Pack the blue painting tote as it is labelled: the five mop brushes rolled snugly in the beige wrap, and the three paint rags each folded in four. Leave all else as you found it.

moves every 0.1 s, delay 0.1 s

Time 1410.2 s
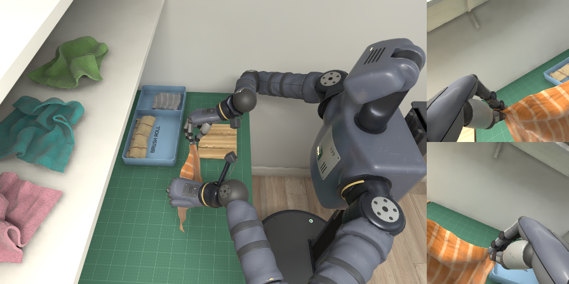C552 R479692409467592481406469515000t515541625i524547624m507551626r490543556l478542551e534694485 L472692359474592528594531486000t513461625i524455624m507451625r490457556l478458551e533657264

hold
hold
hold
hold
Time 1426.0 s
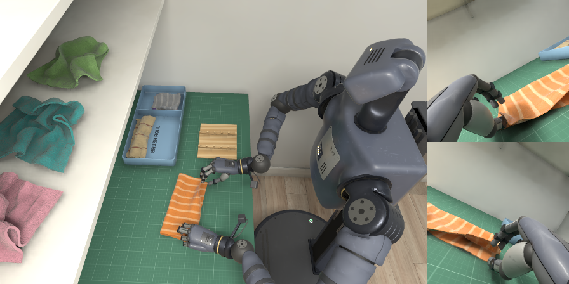C552 R491756409437577487422439515020t515529624i524564625m507565625r490540566l479539559e570725486 L474755356446576535577562485020t515471624i523435625m506435625r490459566l479461559e547704266

R509499499 L511499498
R509499498 L510499498e502497496
R509499498t500499500i500501500m500501500 L510500499
R509500498 L509499498
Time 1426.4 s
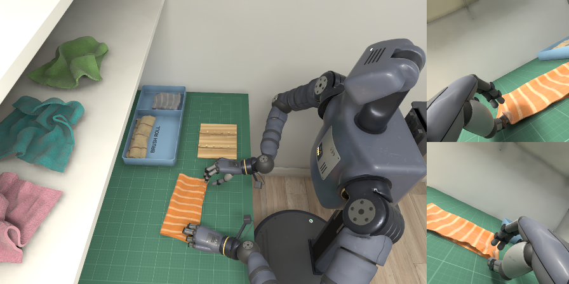C552 R495756408437576487423438515020t515529624i524565625m507564625r490540566l479539559e572726487 L479755355446576535577562485021t515471624i523435625m506435625r490459566l479461559e549703264

R508499499 L510499498t500501500i500499500m500499500
R506495501499499499500 L509496500500501498500
R503491504496498496500t500498500i500501500m500501500 L507493501500502497500
R497486507494497494500 L503489503499504495500t500501500m500499500
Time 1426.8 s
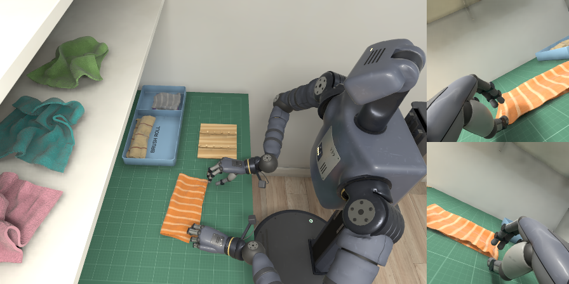C552 R498754408438577485422440515022t515528624i524565625m507565625r490540566l479539559e573726487 L483754354447577535578560485022t515472624i523434625m506434625r490459566l479461559e551702263

R492482509492496493500t500498500i500502500m500502500 L501486504499504493500t500501500i500499500m500499500
R490480509491496492500e492477520 L499484505499505493500t500501500
R490481510491496491500t500498500i500502500m500502500 L498485506499505493500t500502500i500498500m500499500
R489482511491496491500 L496486508499504493500i500499500m500499500
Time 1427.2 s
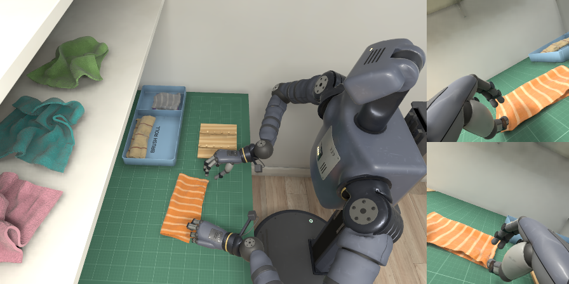C552 R495747411448581473415451517026t515526624i524567625m507567625r490540566l479539559e572719495 L483748356457582537582553479024t515473624i523434625m506433625r490459566l479461559e549697261

R487484514490495492500m500502500 L495487511499504493500t500502500i500498500m500498500
R483488517489496492500i500501500 L493489515498504492500
R480491520488496491500t500499500i500501500 L491491519498504491500t500502500i500498500m500498500e474484512
R478493521488496491500 L490492522498503491500
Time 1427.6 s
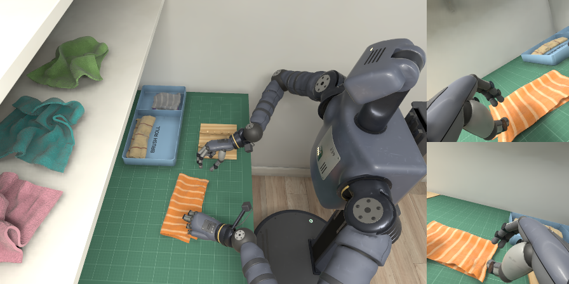C552 R489741417461581457408465518029t515525624i524569625m507569625r490540566l479539559e570708503 L481743362469587538586542473028t515475624i524432625m506432625r490459566l479461559e543691262

R478494522488497491500t500498500i500501500m500501500 L489493523498503491500t500502500i500498500m500498500
R478495521488497491500t500499500 L489494524498503491500
R478496521488496491500t500499500i500501500m500501500 L489494524498503491500t500502500i500498500m500498500
R479496521488496491500i500501500 L489494523498503491500
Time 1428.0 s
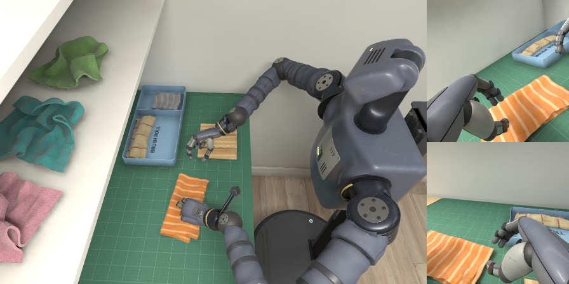C552 R480738425474576441403481518031t515524624i524570625m507570625r490540566l479539559e570697509 L477741372483592536590529467032t515476624i524430625m506430625r490459566l479461559e531685270

R479496520489497492500t500499500i500502500m500501500e488471506 L489494522499503492500t500502500i500498500m500498500
R483496517491498493500i500501500e486473503 L491495519499502493500i500499500
R487497513492498494500 L493496514499502495500
R490498509493497495500 L494497512499502496500e488487514
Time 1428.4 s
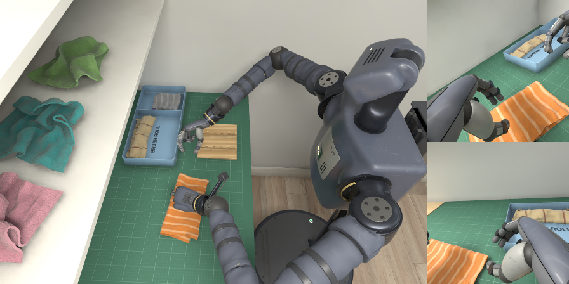C552 R472736433485569429401495515033t515523624i524571625m507571625r490540566l479539559e565685511 L473739381495594534591518463035t515478624i524428625m506428625r490459566l479461559e522679279

R490497509495499496500e484471499 L495497510499501496500
R493498507e490480499 L497498506
R498500503499500499500e496493499
hold
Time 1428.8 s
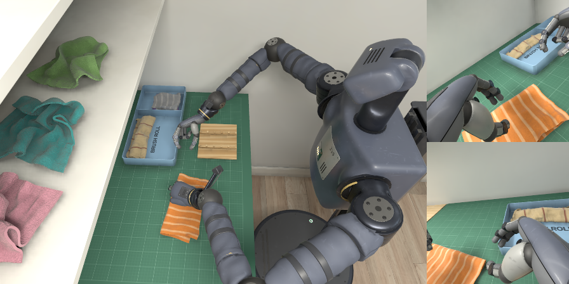C552 R469735436489565424401500514033t515523624i524571625m507571625r490540566l479539559e559675511 L472738384500594533591514462035t515478624i524428625m506427625r490459566l479461559e518674284

hold
hold
hold
hold
R501499499
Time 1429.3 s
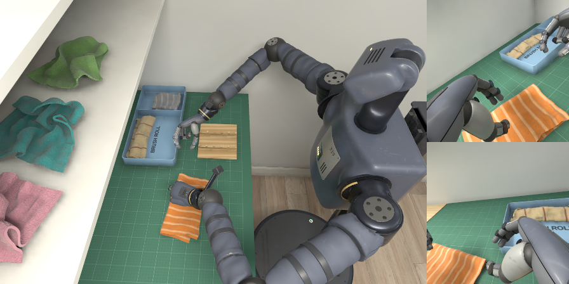C552 R469735436490564424401500514033t515523624i524571625m507571625r490540566l479539559e559675511 L472738384500594534591514462035t515478624i524428625m506427625r490459566l479461559e518674284

hold
hold
L498504508499499499500m500501500
L495508517498498498500t500499500i500501500
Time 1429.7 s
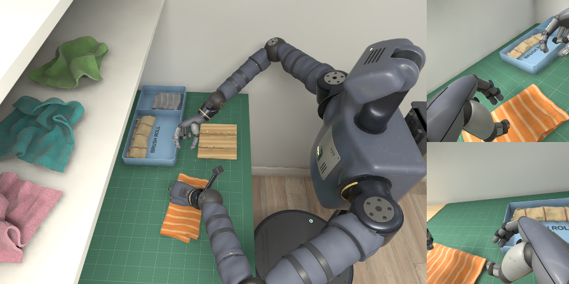C552 R469735436490564424401500513033t515523624i524571625m507571625r490540566l479539559e559675511 L472738384500594533592514462035t515478624i524428625m506428625r490459566l479461559e518674284

L493509521497498498500
L493509521497498498500t501500500
L494509521497497498500t500495499i500503499m500503499r500500499
R500500499 L494508520498497499500t500499500i500501500m500501500r500501500
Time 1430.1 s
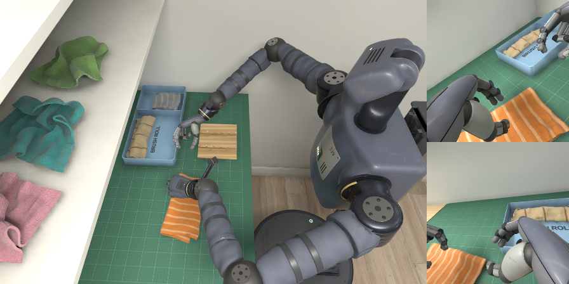C552 R469735436490564424401500514033t515523624i524571625m507571625r490540566l479539559e559675511 L469742393502596529593509464034t515478624i524429625m506428625r490459566l479461559e513676294

L494508520498497499500t500495499i500502499m500503499r500500499
L494509520497497498500t500501501i500500501m500500501r500500501e492500527
L494509520497498498500t500496500i500502500m500502500r500499500
L493508520497498499500t500501501i500500501m500500501r500500501
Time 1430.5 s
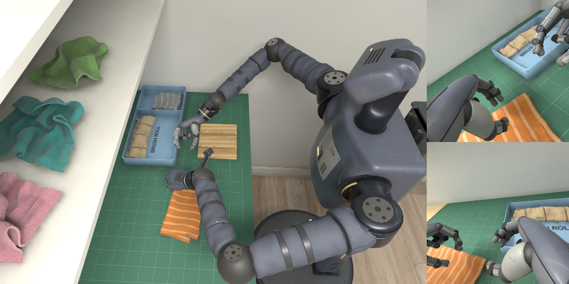C552 R469735436490564424401500514033t515523624i524571625m507571625r490540566l479539559e559675511 L466746402503597526595505468029t515475624i524430625m506431625r490460566l479461559e510678305

L494509520497497499500
L494509520497497498500
L494510519497498498500
L495510517498498499500i500501500
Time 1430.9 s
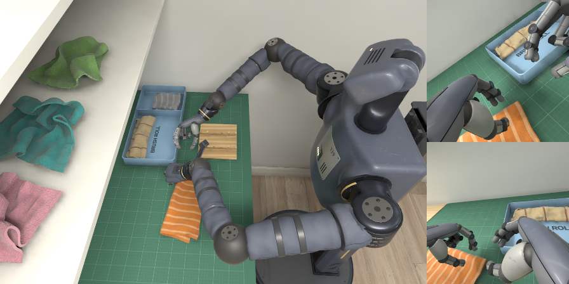C552 R469735436490564424401500514033t515523624i524571625m507571625r490540566l479539559e559675511 L464750411505598522596501471029t515475624i524431626m506431626r490460566l479461559e508680317

L497509511499498499500
L498508504
L500508501500500500500
L500508500
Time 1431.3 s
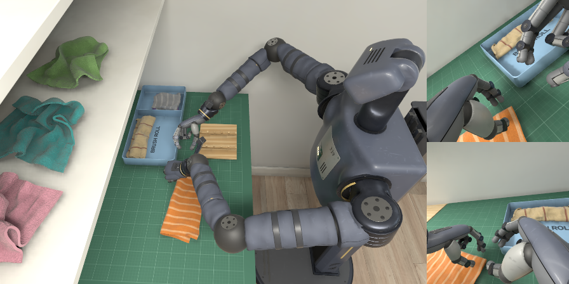C552 R469735436490564424401500514033t515523624i524571625m507571625r490540566l479539559e559675511 L462754415506598520596499473029t515475624i524431626m506431626r490460566l479461559e508683325

L500507500
L500507500m500501500e500501503
L500508500
L500507499500500499500
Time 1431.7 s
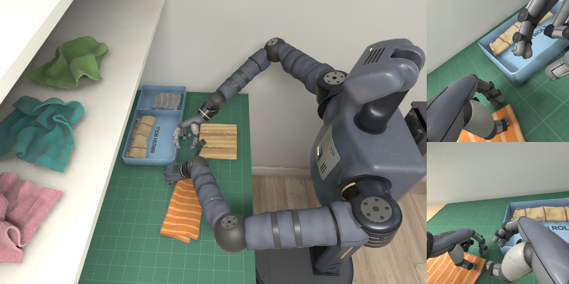C552 R469735436490564424401500514033t515523624i524571625m507571625r490540566l479539559e559675511 L462757415506598520596499473028t515475624i524431626m506431626r490460566l479461559e509684326

L501505499
hold
hold
L501500501497500501500t500499500i500502500m500501500
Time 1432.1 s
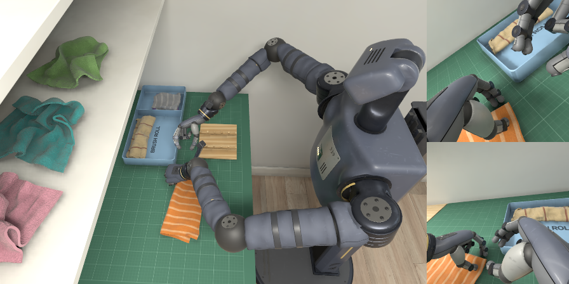C552 R469735436490564424401500514033t515523624i524571625m507571625r490540566l479539559e559675511 L462759414507598520596499473028t515475624i524431626m506432626r490460566l479461559e509685326

L502501501494500502500t500495499i500504499m500503499r500500499l500499499
L502501501493500503500t501490498i500506499m500505498r500500497l500500498
L502501500494500502500t500492499i500504499l501500497
L502500500496501501500t500492498i499504499m500504499r500500497l501500497
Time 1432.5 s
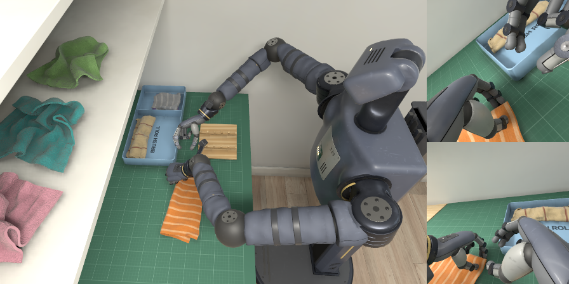C552 R469735436490564424401500514033t515523624i524571625m507571625r490540566l479539559e559675511 L463760415504599512596499473018t516469623i524436625m506435624r490460564l479461558e509684329

L502500500499501501500t500495499m500503500r500500497
L502500499500500501500t500496499i500503500m500503500r500500497l500500497
L502500499m500503500r500500497l500500498
L502499499500500501500t500497500i500503500r500500497l500500498
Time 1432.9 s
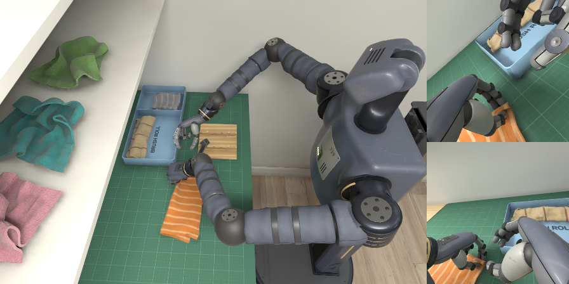C552 R469735436490564424401500513033t515523624i524571625m507571625r490540566l479539559e559675511 L464760414503599510596500473009t516463622i523439625m506439624r490460561l479461555e509684330

L502499499m500503499l500499498
L502500499501500501500t500497499i500503499r500499497
L502500500t500497499i500503499m500503499l500499498
L502500500m500502500
